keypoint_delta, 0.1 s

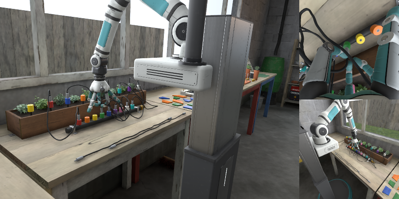R -255 362 1173, 1 100 3, -83 -1 56, 16, tips 0 -16 133, 111 -36 131, 10 13 133, -9 12 132, -112 -34 131. Base. Camera 455, 1 25 97, 100 -5 0

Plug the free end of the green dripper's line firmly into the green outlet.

R513505500492500494502501492t500501499i503499497m500500499r499500500l488480476 B499500499
